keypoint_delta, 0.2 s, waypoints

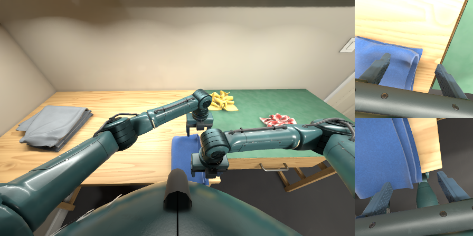R 108 475 174, 6 100 0, 100 -6 -1, 84. L 102 476 366, 5 100 0, 100 -5 0, 84. Base. Head 0 45. Camera 1316, 0 71 71, 100 0 0

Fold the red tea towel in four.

R499472500502499499502498500 L498472500500499500500499499 B500500500 E500500
